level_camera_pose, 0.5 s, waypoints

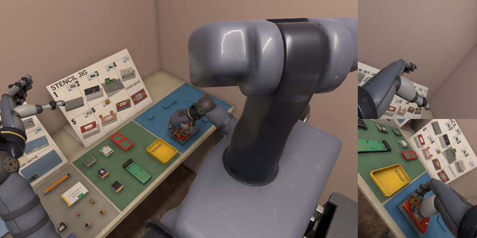R 1 768 700, 3 99 13, -94 -2 35, 17, tips 15 31 124, 24 64 125, 6 62 125, -10 43 56, -22 42 51. L -354 383 492, 49 9 87, 82 29 -49, 96, tips 15 12 123, 21 -106 124, 4 -106 125, -13 -107 122, -28 -104 102. Base. Camera 824, 0 70 71, 100 0 0
R500692425503599513406498535017t500500500i500500500m500500500r500500500l500500500 L411596373549509587582529451096t500500500i500500500m500500500r500500500l500500500 B500500500

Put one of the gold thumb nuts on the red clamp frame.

R500694425503599513406498535003t501511497i499494499m500494498l501499500
